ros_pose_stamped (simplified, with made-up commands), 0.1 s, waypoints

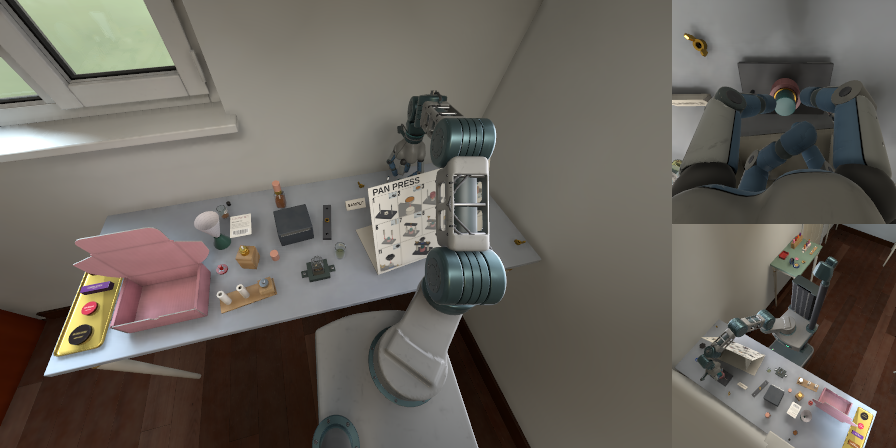R 678 -166 908, 0 0 -100, -60 -80 0, 34, tips 0 -26 157, 39 0 158, 0 26 158, 24 0 105. Base. Head -6 54. Camera 13 156 1555, 58 -6 -81, -10 -100 0
pose: {position: {x: 0.6780, y: -0.1657, z: 0.9075}, orientation: {x: 0.948, y: -0.319, z: -0.001, w: 0.001}}
gripper: {position: 0.0336}
thumb: {thumb_x: 0.0000, thumb_y: -0.0262, thumb_z: 0.1573}
index: {index_x: 0.0389, index_y: 0.0000, index_z: 0.1577}
middle: {middle_x: 0.0000, middle_y: 0.0264, middle_z: 0.1578}
ring: {ring_x: 0.0242, ring_y: 0.0000, ring_z: 0.1051}
base: {forward: 0.0000, left: 0.0000, turn_left: 0.000}
head: {pan: -0.098, tilt: 0.950}

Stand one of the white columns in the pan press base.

pose: {position: {x: 0.6701, y: -0.1467, z: 0.9402}, orientation: {x: 0.965, y: -0.260, z: -0.001, w: -0.021}}
gripper: {position: 0.0331}
index: {index_x: 0.0390, index_y: 0.0000, index_z: 0.1576}
middle: {middle_x: 0.0000, middle_y: 0.0258, middle_z: 0.1578}
ring: {ring_x: 0.0233, ring_y: 0.0000, ring_z: 0.0988}
base: {forward: -0.0002, left: 0.0000, turn_left: 0.000}
head: {pan: -0.098, tilt: 0.946}
